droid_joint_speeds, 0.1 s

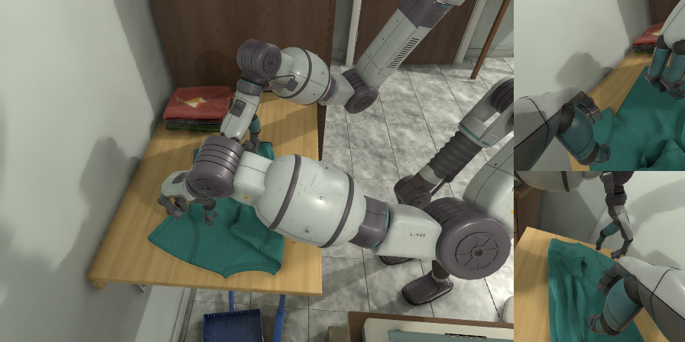R joints 44 14 -9 113 29 -93 -11, 691 -144 865, -1 0 -100, 85 53 -1, 52, tips 21 22 153, 30 94 155, 6 95 155. L joints 69 12 -33 79 42 -75 -13, 856 -7 862, 0 0 -100, -70 71 0, 54, tips 21 -21 153, 30 -95 154, 6 -95 154. Torso joints 464. Base. Camera 827 501 1491, -17 -67 -72, -94 32 -7

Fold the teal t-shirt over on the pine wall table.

[0.21, 0.01, 0.06, -0.39, 0.07, 0.12, -0.17, 0.56, 0.000, 0.000, 0.000, 0.000, 0.000, 0.000, 0.000, 0.000, 0.000, 0.28, -0.16, 0.01, -0.56, 0.06, 0.14, -0.23, 0.55, 0.000, 0.000, 0.000, 0.000, 0.000, 0.000, 0.000, 0.000, 0.000, 0.000, 0.000, 0.000, 0.00]
